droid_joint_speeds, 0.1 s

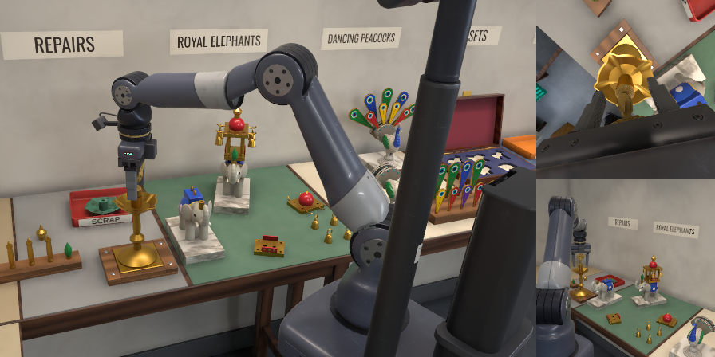R joints -24 43 58 0 79 160, 564 228 208, 0 0 -100, 70 -72 0, 64. Torso joints 482. Base. Camera -399 838 807, 61 -66 -45, -70 -71 8

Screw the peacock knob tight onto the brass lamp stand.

[0.00, 0.00, -0.01, 0.00, 0.01, -2.08, 0.42, 0.000, 0.000, 0.000, 0.00]
